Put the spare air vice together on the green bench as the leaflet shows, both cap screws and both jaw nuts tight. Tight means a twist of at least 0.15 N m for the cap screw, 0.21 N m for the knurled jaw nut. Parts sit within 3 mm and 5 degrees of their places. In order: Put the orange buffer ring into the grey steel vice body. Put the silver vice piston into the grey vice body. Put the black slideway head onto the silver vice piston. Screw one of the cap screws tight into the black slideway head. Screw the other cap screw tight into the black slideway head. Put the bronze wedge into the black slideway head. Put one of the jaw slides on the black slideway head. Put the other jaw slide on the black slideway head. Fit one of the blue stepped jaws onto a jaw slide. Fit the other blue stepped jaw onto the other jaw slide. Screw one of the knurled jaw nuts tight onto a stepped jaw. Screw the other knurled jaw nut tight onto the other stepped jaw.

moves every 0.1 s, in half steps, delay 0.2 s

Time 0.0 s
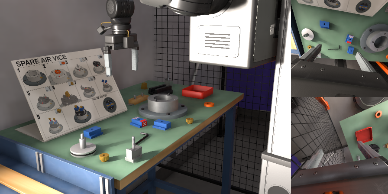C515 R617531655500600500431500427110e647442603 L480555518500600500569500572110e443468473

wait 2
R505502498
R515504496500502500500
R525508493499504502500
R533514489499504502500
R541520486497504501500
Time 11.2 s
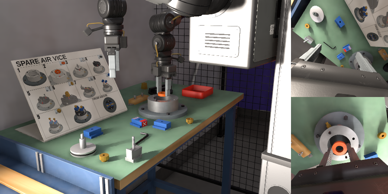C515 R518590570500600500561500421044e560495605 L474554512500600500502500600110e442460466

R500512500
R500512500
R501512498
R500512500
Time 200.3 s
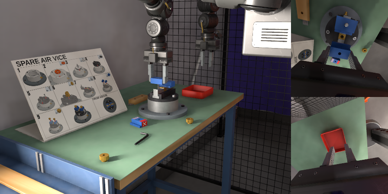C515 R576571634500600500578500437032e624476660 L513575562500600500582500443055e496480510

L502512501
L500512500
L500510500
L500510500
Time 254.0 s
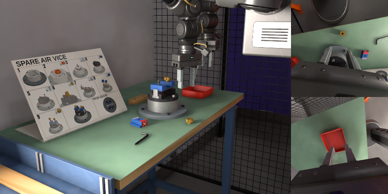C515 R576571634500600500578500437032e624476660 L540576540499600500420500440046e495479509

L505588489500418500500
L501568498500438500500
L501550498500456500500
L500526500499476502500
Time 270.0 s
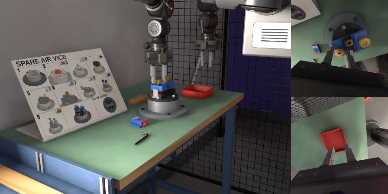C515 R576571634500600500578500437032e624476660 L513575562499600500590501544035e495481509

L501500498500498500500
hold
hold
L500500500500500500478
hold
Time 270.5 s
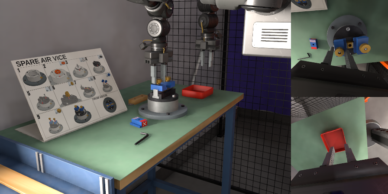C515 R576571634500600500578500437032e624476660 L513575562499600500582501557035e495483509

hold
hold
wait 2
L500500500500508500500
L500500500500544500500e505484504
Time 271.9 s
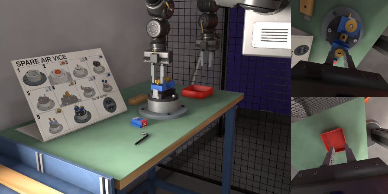C515 R576571634500600500578500437032e624476660 L513575562499600501585501447026e497476510

L503500499498620499500
L503500499500618500500e514472508
L503500499500618500500
L503500497500620500500
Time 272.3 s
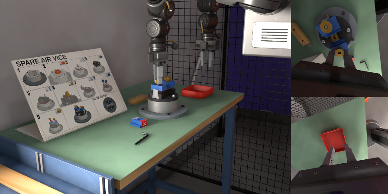C515 R576571634500600500578500437032e624476660 L513575562500600501521501402026e499471512

L503500499500620500500e507492505
L503500499498620499500e500500500
L501500498498620499500
L501500498500620500500e496506498
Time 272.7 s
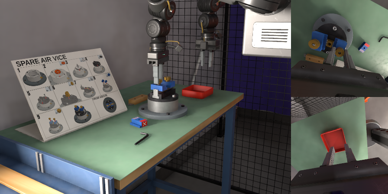C515 R576571634500600500578500437032e624476660 L513575562500600500445500417026e502467514

L501500498501620498500
L501500498501618498500e495506496
L501500498499620497500
L503500499500620500500e498504499
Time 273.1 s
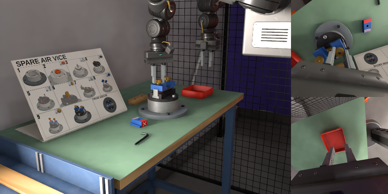C515 R576571634500600500578500437032e624476660 L513575562500600500402500482026e502467514

L503500499500620500500
L503500499500620500500e496506498
L502500496499620497500
L502500496499620497500e495506496
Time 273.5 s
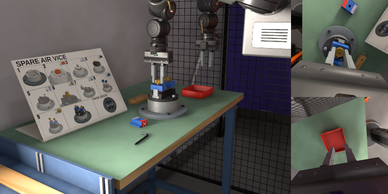C515 R576571634500600500578500437032e624476660 L513575562499600500413500549026e502467514

L502500496498620499500
L501500498498620499500
L501500498498612499500
L501500498498576499500
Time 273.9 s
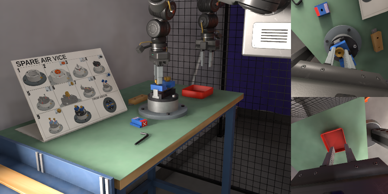C515 R576571634500600500578500437032e624476660 L513575562499600500484500599026e502467514

hold
hold
hold
L501500498500500500510
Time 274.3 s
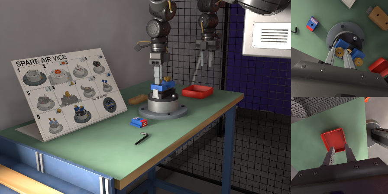C515 R576571634500600500578500437032e624476660 L513575562499600500527500596026e504464516

L501500498500500500509
hold
hold
L500500500500492500500
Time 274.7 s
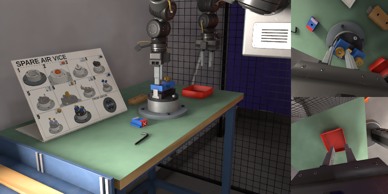C515 R576571634500600500578500437032e624476660 L513575562499600500528500596036e504464516

L500500500500456500500
L500500500500414500500
L498500499500388500500
L501500498500380500500
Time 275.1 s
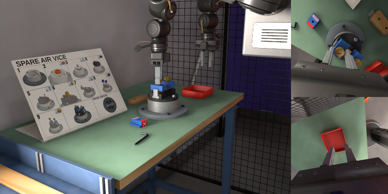C515 R576571634500600500578500437032e624476660 L513575562499600500510500599035e504464515

L501500498500380500500
L500500500500380500500
L500500500500380500500
L500500500500382500500
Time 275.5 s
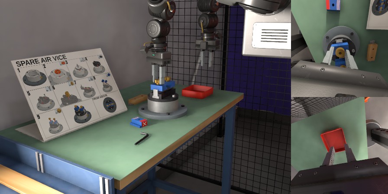C515 R576571634500600500578500437032e624476660 L513575562500600499437500577035e500470513

L500500500500382500500e490522493
L500500500500382500500
L500498500500380500500
L500500500500380500500
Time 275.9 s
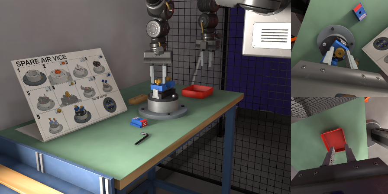C515 R576571634500600500578500437032e624476660 L513575562501600500400501509035e497475511

L500500500500380500500
L500502500499380502500e493522495
L500500500499380502500e500500500
L502500501500382500500
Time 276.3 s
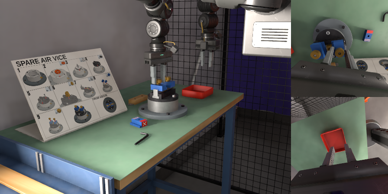C515 R576571634500600500578500437032e624476660 L513575562501600500424501435035e495481509

L502498501500382500500e500496500
L501500498500382500500e500500500
L498500499500380500500e502492501
L501500498500380500500e500502500
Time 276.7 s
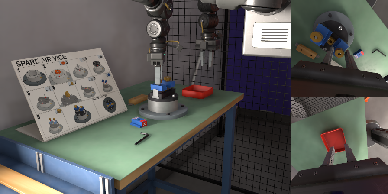C515 R576571634500600500578500437032e624476660 L513575562500600500493500400035e495482509

L500498500500380500500e500500500
L500500500500380500500e503496503
L500500500500380500500
L500498500500380500500e503496503
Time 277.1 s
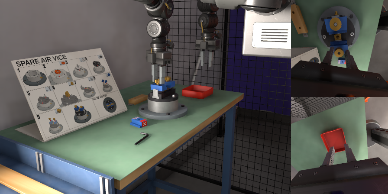C515 R576571634500600500578500437032e624476660 L513575562500600501567500426035e495481509

L501500498500380500500
L498500499500380500500e503494503
L501502498500380500500e500498500
L500498500500388500500
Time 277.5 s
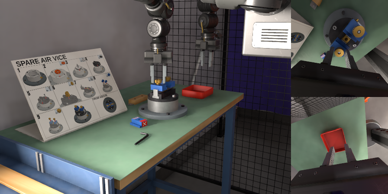C515 R576571634500600500578500437032e624476660 L513575562499600500600501496035e495481509

L501500498500424500500
hold
L498500499500494500500
hold
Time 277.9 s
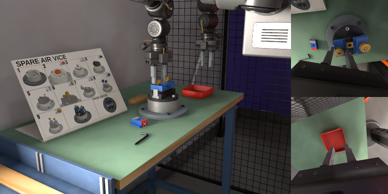C515 R576571634500600500578500437032e624476660 L513575562499600500583501556035e495482509

hold
L502500501500500500477
hold
hold
hold
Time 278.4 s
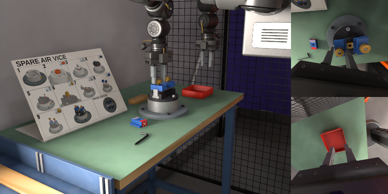C515 R576571634500600500578500437032e624476660 L513575562499600500583501556034e495483509

hold
hold
L501500498500524500500
L501500498500568500500
L501500498500602500500e507474505
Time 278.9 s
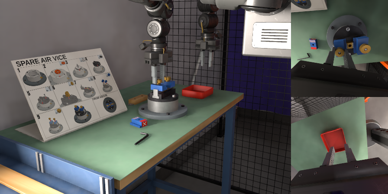C515 R576571634500600500578500437032e624476660 L513575562500600500583500556027e495483509

L501500498500618500500
L503500499499618502500
L502500501500618500500
L502500501500620500500e513470510
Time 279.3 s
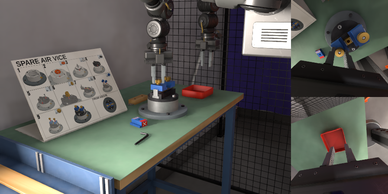C515 R576571634500600500578500437032e624476660 L513575562500600501600500503027e496479510

L503500499500620500500
L503500499500620500500
L503500499500620500500
L503500499498620499500e518472514
